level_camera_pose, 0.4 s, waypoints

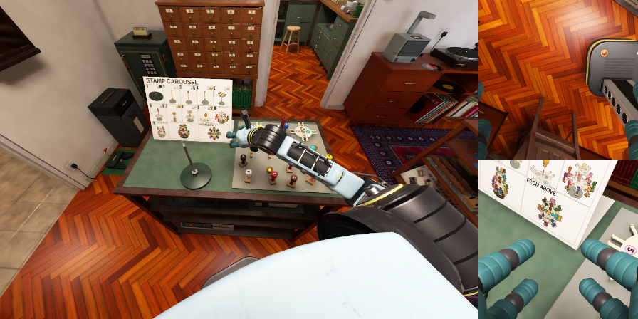R -10 447 466, -45 57 69, 84 0 55, 35, tips 19 -26 131, 19 25 131, -19 26 131, -19 -25 131. L -509 224 -54, 0 100 0, 90 0 43, 112, tips 19 66 131, 19 -66 131, -19 -66 131, -19 66 131. Base. Head -26 52. Camera 622, 0 79 61, 100 0 0
R498612366455557569584500555035t500500500i500500500m500500500r500500500 L373556236500600500590500543112t500500500i500500500m500500500r500500500 B500500500 E500500

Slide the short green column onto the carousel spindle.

R534615389479557579596500526035t500501500
